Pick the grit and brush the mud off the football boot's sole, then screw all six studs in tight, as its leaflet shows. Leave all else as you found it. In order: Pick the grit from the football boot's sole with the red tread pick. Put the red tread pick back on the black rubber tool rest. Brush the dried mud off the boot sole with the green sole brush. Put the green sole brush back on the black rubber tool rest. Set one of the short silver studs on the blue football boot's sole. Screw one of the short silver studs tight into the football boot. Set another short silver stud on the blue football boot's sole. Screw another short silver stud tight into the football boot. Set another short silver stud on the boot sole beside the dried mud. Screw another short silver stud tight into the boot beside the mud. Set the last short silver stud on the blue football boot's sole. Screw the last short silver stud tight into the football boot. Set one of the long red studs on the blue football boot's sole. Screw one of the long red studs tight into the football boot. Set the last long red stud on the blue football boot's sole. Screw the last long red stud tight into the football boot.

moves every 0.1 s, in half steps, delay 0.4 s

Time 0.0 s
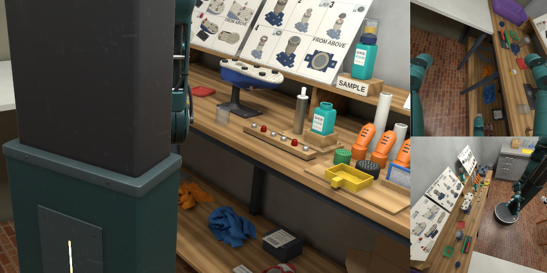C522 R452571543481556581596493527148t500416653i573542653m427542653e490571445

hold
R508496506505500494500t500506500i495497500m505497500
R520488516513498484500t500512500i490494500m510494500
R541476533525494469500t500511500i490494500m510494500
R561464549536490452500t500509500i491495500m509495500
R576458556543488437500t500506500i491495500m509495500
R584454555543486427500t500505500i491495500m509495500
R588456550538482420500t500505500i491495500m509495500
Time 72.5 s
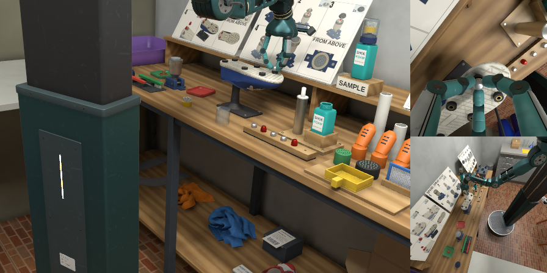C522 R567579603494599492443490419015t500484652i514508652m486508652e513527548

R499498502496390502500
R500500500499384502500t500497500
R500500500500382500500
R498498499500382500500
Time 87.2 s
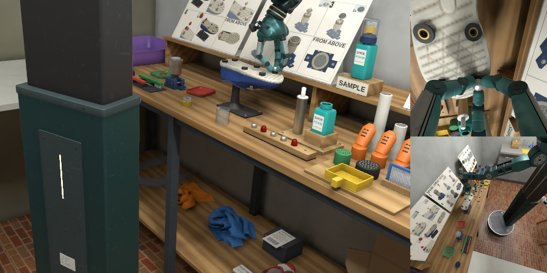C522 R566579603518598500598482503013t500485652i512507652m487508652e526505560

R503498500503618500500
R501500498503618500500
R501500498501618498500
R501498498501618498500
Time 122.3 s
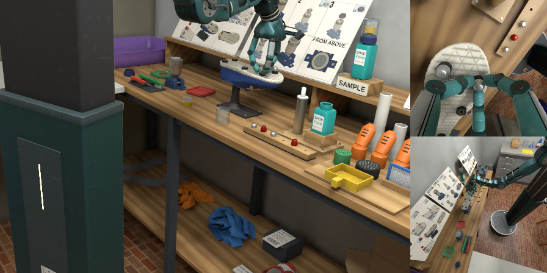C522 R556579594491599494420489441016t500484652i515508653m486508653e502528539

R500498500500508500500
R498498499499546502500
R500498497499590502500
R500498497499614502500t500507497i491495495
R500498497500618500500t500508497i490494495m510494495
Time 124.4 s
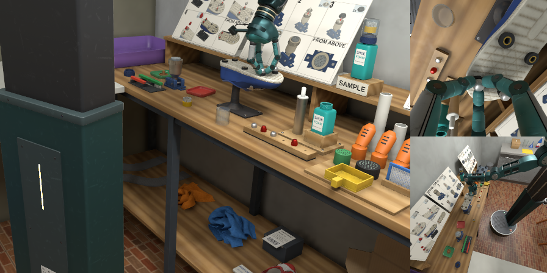C522 R555580593514599509581483556013t500486651i513507652m487508652e516504552

R502498501502616504500
R503498500503618503500
R503498500503618500500
R503498500501618498500
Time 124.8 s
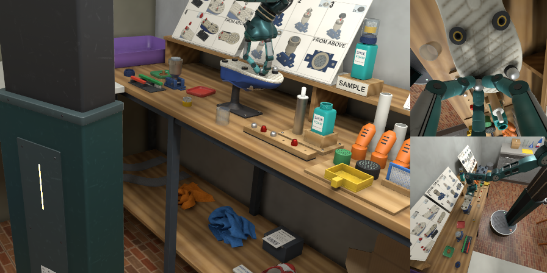C522 R555580594514599496596486475013t500486652i513507652m487507652e517509548

R501498498501616498500
R501498498503616500500
R501498498503618500500
R501498498500610500500
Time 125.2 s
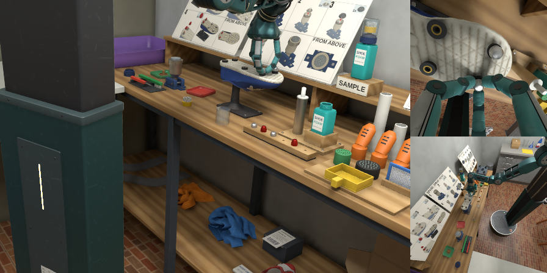C522 R555580594505599489545488412013t500485652i513507652m487508652e512520541

R500498500500570500500
hold
Rt500508497i489495495m510494495
R500498500498500499500t500506497i491497496m508495496
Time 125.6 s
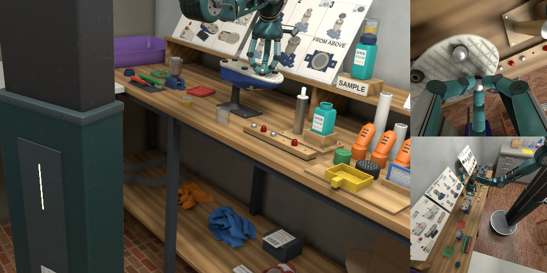C522 R556580594495599490464489407013t500485652i513507652m487508652e505527537

Ri491497496m508495496
R500498500500500500500i491496496
Ri491496496
Ri491496495
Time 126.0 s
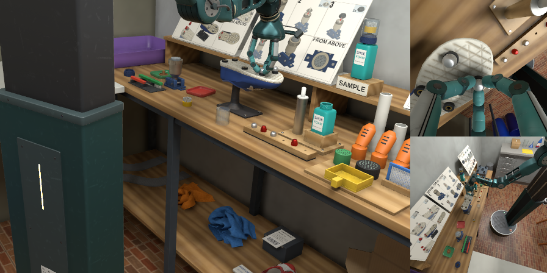C522 R556580594493599491445489417013t500486652i513507652m487508652e504528538

Ri491496495
Ri491496495
R498498499i491497496
R498496499i491497496
Ri491497496m508495496
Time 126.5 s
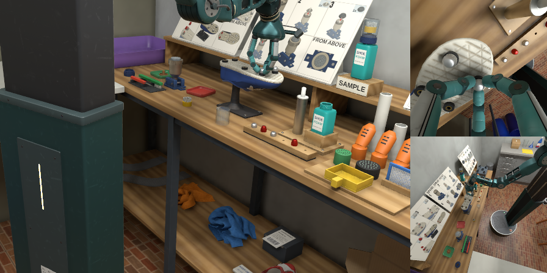C522 R556580594494599491445489417013t500485652i513508652m487508652e504528538

Ri491497495
Ri491497495
Ri491497495
Rt500503498i495498498m504498498
Rt500501500i500500501m500500501
R498496499500498500500t500499500i501500500m499501500
R498498499500496500500t500498500i501501500m499501500
R500500497504472498500i502501499m498501499
R498502496514432496500t500498500i502501500m497501500
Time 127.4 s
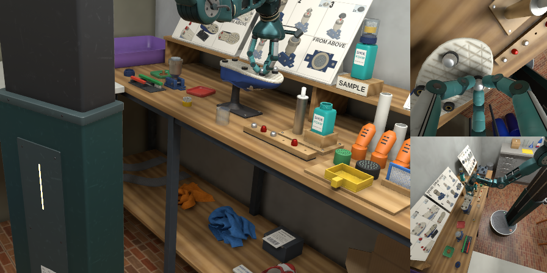C522 R556580594494599491445489417014t500485652i513508652m487508652e503528538

R498502496514400496500t500497500i503502500m497502500
R500502497507388498500t500497500i503502500m497502500
R502500501498384499500t500498500
R500500503496384499500t500498500
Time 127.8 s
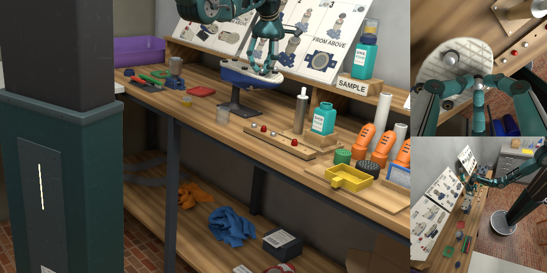C522 R555579594495599491452490413018t500483652i515509652m485509652e504528537

R500500503494382498500
R499500502494384495500
R497498500495384493500
R498498499497384495500
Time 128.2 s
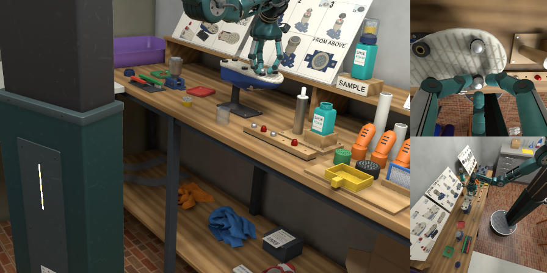C522 R555579593502600495526495404025t500479652i518511652m482511652e509525536

R497498500498408496500
R497498500498452499500
hold
hold
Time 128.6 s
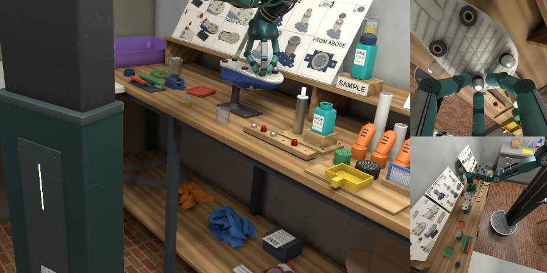C522 R555580593510599496589489456027t500478652i519511652m481511652e516513544

hold
Rt500504500i496498500m504498500
hold
Rt500504500i496498500m504498500
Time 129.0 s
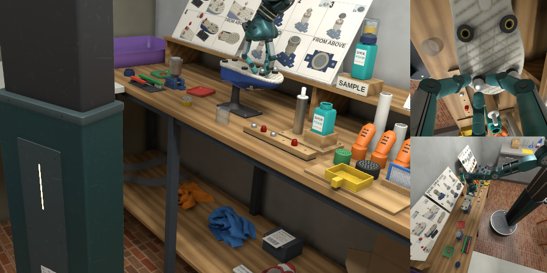C522 R555579593512599500599488496027t500478652i519511652m481511652e518505549

Rt500504500i496498500m504498500
Rt500504500i496498500m504498500
Rt500504501i499500500m504498500
Rt500503499i495497498m505497498
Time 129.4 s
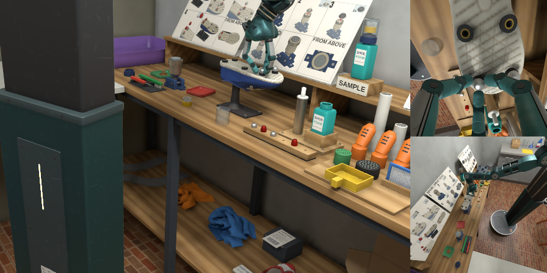C522 R555579593512599499599487496020t500482652i516509652m484509652e519505549

Rt500510494i485491491m515492491
Rt500514491i479488487m519489487
Rt500513493i481489488
R500498500502526501500
R502498501502570504500
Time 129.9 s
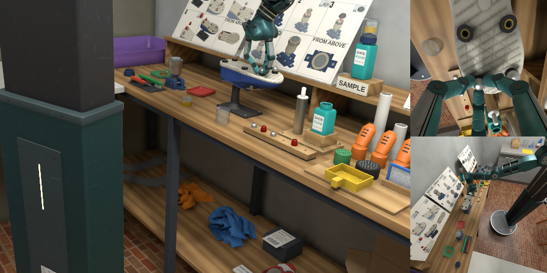C522 R555579593513599499599487496014t500485653i514508653m487508653e519505549

R502500501503604505500
R503500500503616505500t500514493i480489488m519489488
R503498500505616507500t500516492i478487486m521488486
R503500500506616505500t500518490i476486483m523487484
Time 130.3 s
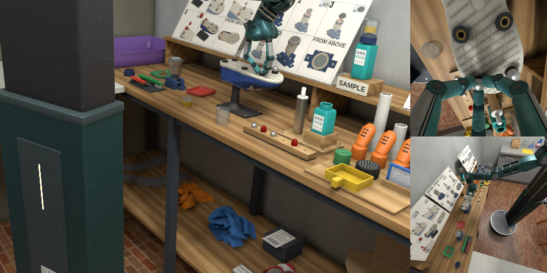C522 R555580594512599498598488483012t500486651i513508652m488507652e518507548

R501500498507618503500t500519489i475485482m525486482
R500498497507618501500t500513493i482489489m518490489
R500498497507618498500t500514492i481489488m518490488
R500500497507618498500t500516491i479488486m521488486
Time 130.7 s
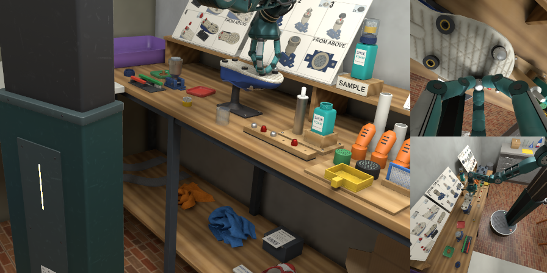C522 R555580594503600494554493416012t500486652i513507652m488507652e514519540

R500500500507592498500t500520489i478487485m523487484
R500498503504548498500t500521488i477486484m524486483
hold
Ri477486484m524486483
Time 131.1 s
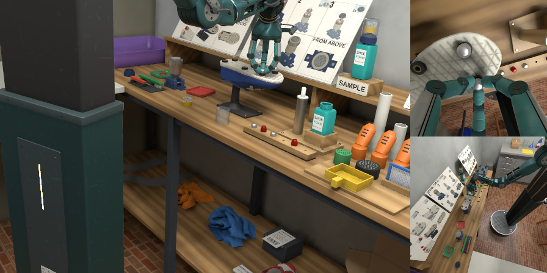C522 R555579593499600498474498404012t500485652i512507652m488507652e504530534

hold
Rt500510495i488493493m513492493
R500500500t500500501i499500500m501500500
Rt500499500i501500500m499500500
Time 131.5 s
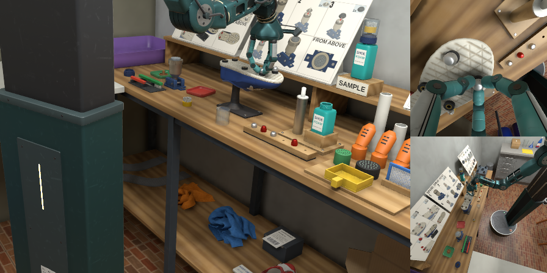C522 R555579593500600501445500417011t500485652i512507651m488507652e500533533

R500500500499498502500t500498500i501501500
R499494502t500498499i501501499m499500499
R500484500500500500500
R499468502494494495500
R497452500486478489500i501501500m499501500
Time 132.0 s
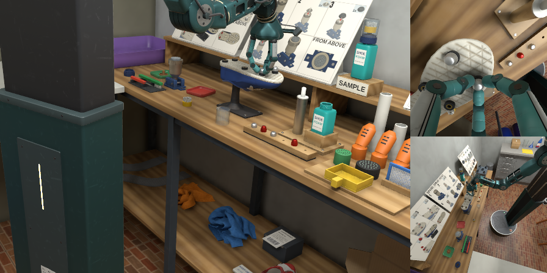C522 R555579593500600500445500416016t500483652i514508652m486508653e500533533

R497448497472454477500i502501501
R497462485457432468500t500499501i502501501m498501501
R497478475446416465500
R499490466442410467500
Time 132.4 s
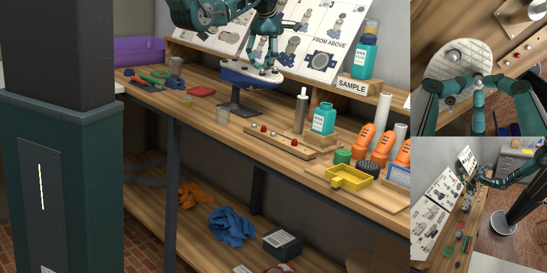C522 R556575594502600497449499414018t500482652i514508651m485508652e500532534

R501498457441408471500
R502502453443408472500
R502504450446406475500
R503504446446404477500
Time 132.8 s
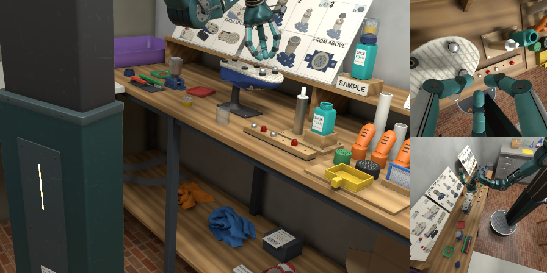C522 R556567589531592475494476403021t500481653i516509652m484509653e498531538

R504502444447402480500
R506502441448402482500
R509502438448402482500
R510502433447402483500
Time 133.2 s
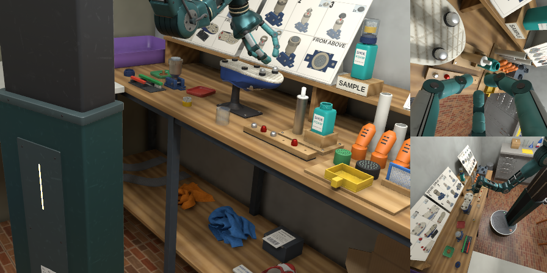C522 R557567579566571476543438435021t500481653i516509652m484509653e490537533

R510506433446402487500
R510512436446404490500
R509522443445406495500
R511536458443406498500
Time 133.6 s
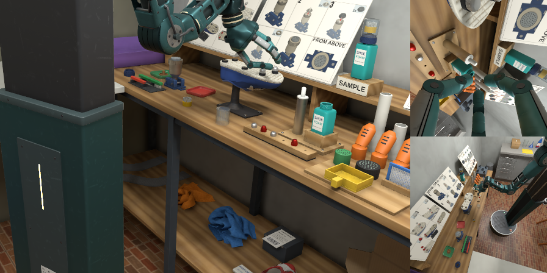C522 R559567567582557507557418501021t500481653i516509652m484509653e482544519

R511546470440404501500
R511550486439404502500
R508550496441404504500
R507548503439404505500
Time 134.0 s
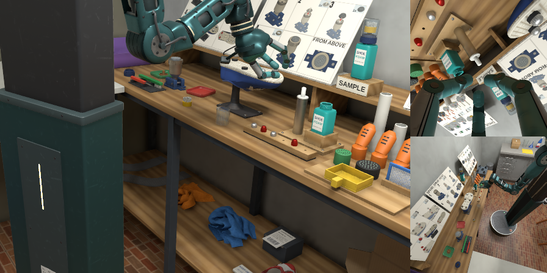C522 R560570555569561538529428563021t500481653i516509652m484510653e477547508

R506546505440406508500
R505542507440406508500
R505540507438406510500
R504538508437406511500
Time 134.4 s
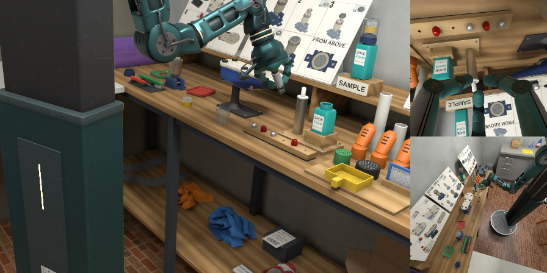C522 R562581552536582545474462589021t500481653i516509652m484510653e481546508

R502546507448424510500
R502564504469454506500
R500572500488482503500
R498558499497496500500
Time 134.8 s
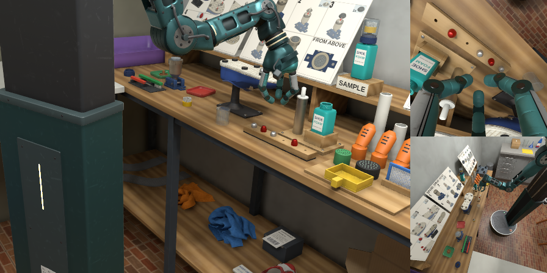C522 R562591553506598519421493561021t500481653i516509652m484510653e490543515

R498536499
R500514500501500498500
R500504500
hold
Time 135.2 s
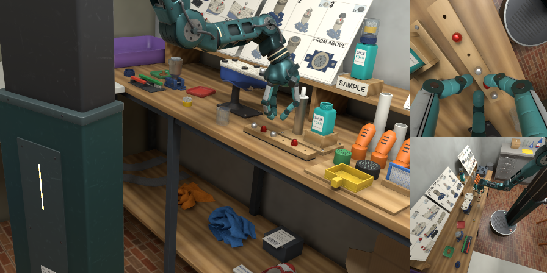C522 R562604553498600499407499536021t500481653i516509652m484510653e494540520

hold
hold
R500506500
R500516500
R502526501
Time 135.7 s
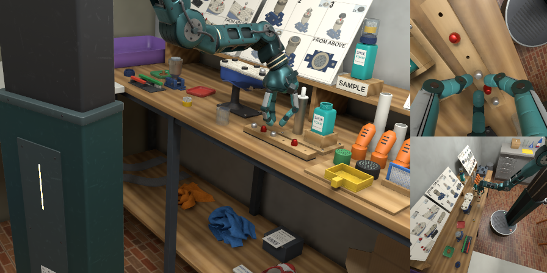C522 R562607553499600499407499536021t500481653i516509652m484510653e494540521

R500532503
R499530502
R500522500
R500514500
R500508500
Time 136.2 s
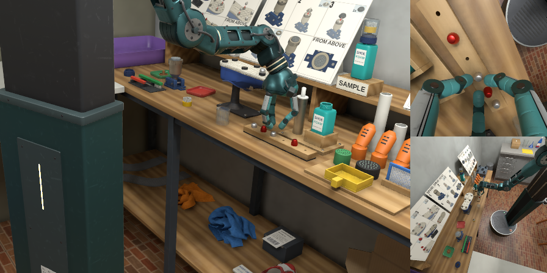C522 R562610553499600499407499536021t500481653i516509652m484510653e495540521

hold
R500502500
hold
hold
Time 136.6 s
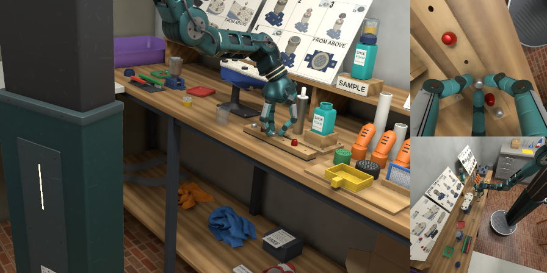C522 R563615553499600499407499536021t500481653i516509652m484510653e496539522

Rt500505500i496498501m505497500
Ri496498500
Rt500506500i496497500m505497500
Rt500503498i496498497m505497497
Rt500507496i491495494m509495494
Rt500510494i486492492m514492492
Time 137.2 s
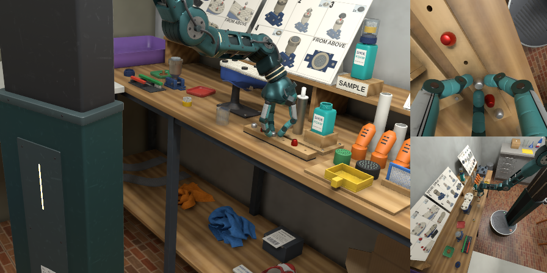C522 R563615553499600499407499536020t500482653i516509653m484509653e496539522

Rt500510495
Rt500508496i489494494m510494494
Rt500506497i491495496m508495496
hold
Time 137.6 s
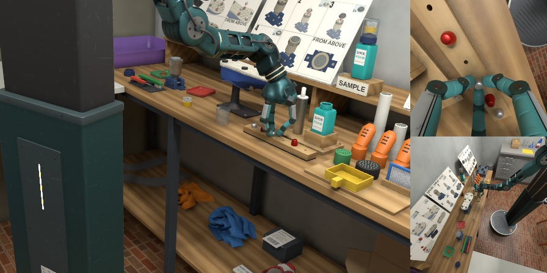C522 R563615553499600499407499536013t500485652i513508652m487507652e496539522

hold
hold
R500496500
R500490500t500505498i493496497m506496497
R500480500t500503499i496497498m503498498
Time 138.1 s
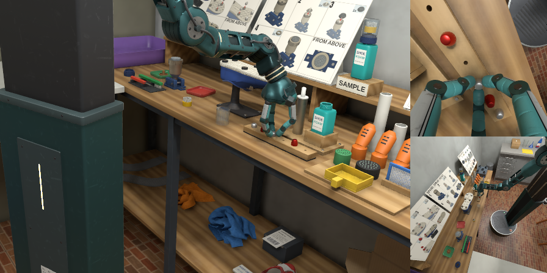C522 R562615553499600499407499536013t500485652i513507652m487507652e496539522

R500466500i496497498
R497442503500494500500
R494420508500488500500
R487418516500478500500i496497497m505497498
R481428521500468500500t500504498i495496497
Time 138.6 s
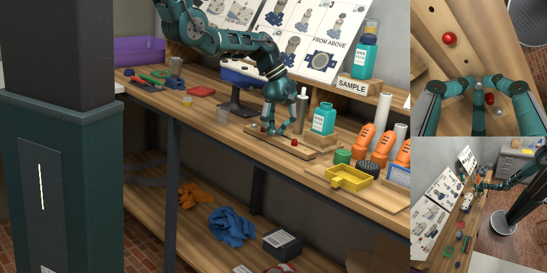C522 R562613553499600499407499536014t500485652i513508652m487508652e496539522

R480436525500462500500t500505498i494496497m506497498
R480438525500462500500i494496497m506496497
R481438523499462502500i494496497
R481438523500462503500i494495497
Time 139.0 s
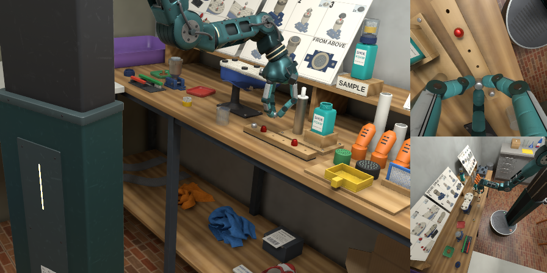C522 R561599555499600499404500528014t500485652i513508652m487508652e492541520

R480438528502462501500
R479440532502462501500
R479448542500464500500
R479460555500464500500
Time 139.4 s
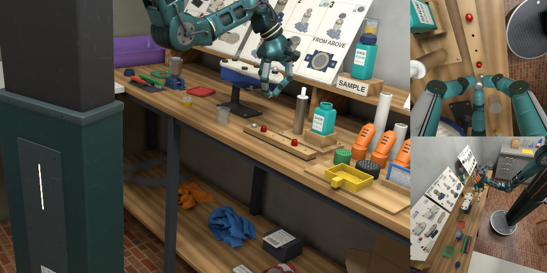C522 R557585560500600499400500501014t500485652i513508652m487508652e490542519

R477476577500464500500
R478490595502464501500
R477500605502466501500
R476504606502466501500i494495497
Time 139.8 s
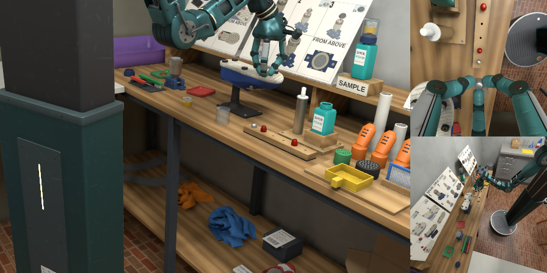C522 R553573567500600499403500474013t500485652i513508652m487508652e491541522

R475504605503466500500i494495497
R477502599503468500500i494495497
R482502577501476498500i494495497
R489500552501484498500i494495497
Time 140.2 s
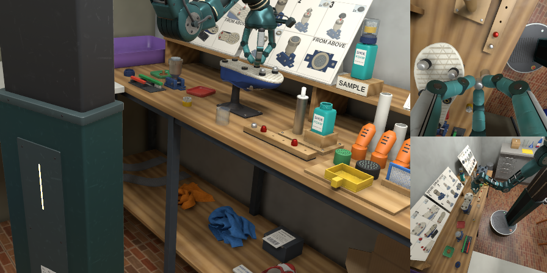C522 R548570585500600499414500450013t500485652i513508652m487508652e493537531

R496500525i494495497
R499500507502498501500i494495497
Ri495495496
Ri495495496
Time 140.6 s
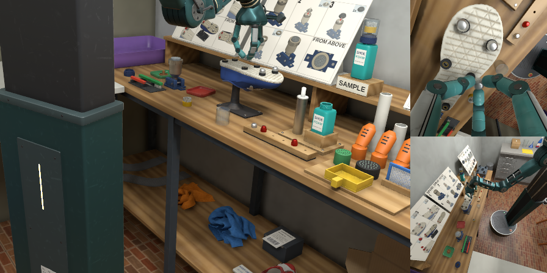C522 R543571605500600499427500432013t500485652i513508652m487508652e494531541

Ri495495497
Rt500505497i495495497m505497497
Ri495495497
R500502500t500504498i496496498m503498498
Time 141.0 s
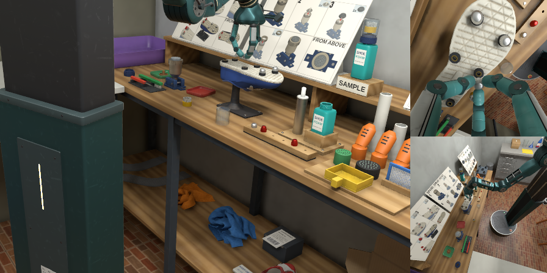C522 R543571609500600500429500429013t500485652i513508652m487508652e495529543

Ri496496499m503498499
R500500500i496496498
Ri496496498
Ri496496497
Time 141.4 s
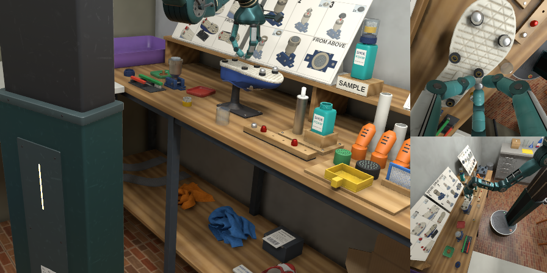C522 R543571609500600500429500430014t500485652i513508652m487508652e495529543

R500504500i496496498m504497498
R500514500i496496498
R500522500i496496498
R500524500i495495497
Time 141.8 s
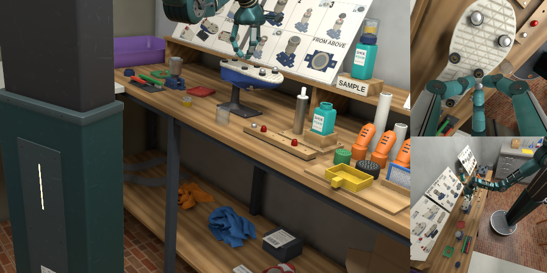C522 R543571608500600500429500430014t500485652i513508652m486508653e495529543

R500522500i495495497
R500520500i495495497m505497497
R500516500i495495497
R500510500i495495497
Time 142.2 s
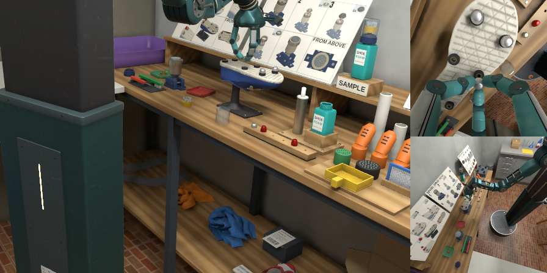C522 R543574609500600500429500430014t500485652i513508652m487508652e494530543

R500506500i495495497
Rt500504498i494495496m506496497
R499504502499526502500i494495496
R499504502495570506500i494495497
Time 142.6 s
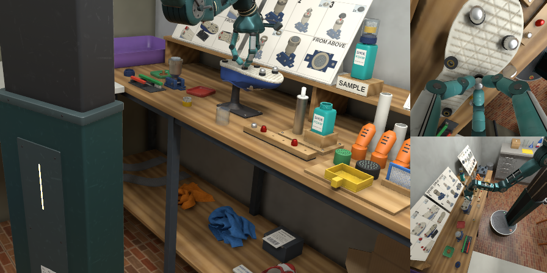C522 R543578609500600500429500430013t500485652i513508652m487508652e494530542

R502504501495604509500i495495497
R502506501497616510500i494495497
R500504500500620510500t500504499i495495497
R500504500500620510500i494495497
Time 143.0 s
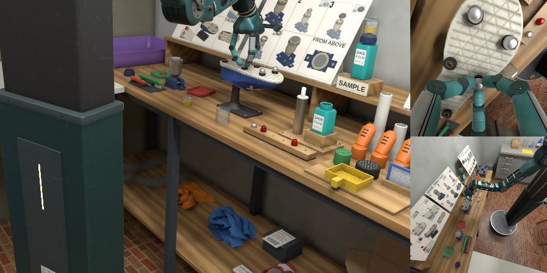C522 R543578609500600500425500434013t500486651i513507652m487508652e494530543

R500506500501618511500i494495497
R500506500504618511500i494495497
R498504499507620511500i494495497
R498504499509620508500i494495497
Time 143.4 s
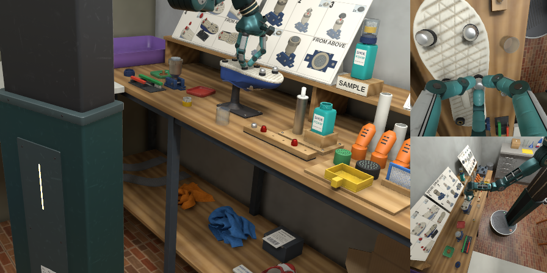C522 R543578608492600502401492506013t500486651i513508652m487508652e496521552

R497506500509618505500i494495497
R497506500507618503500i494495497m505497498
R496504502506618502500i495495497
R496504502503620503500i494495497
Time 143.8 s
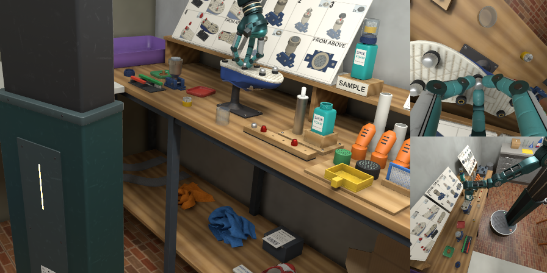C522 R543578608491599514440484578013t500485652i513508652m487507652e503508560

R496506505503620503500i494494497
R498506506500618503500i494494497
R499504504499618504500i495495497
R501504506501618506500i495495497
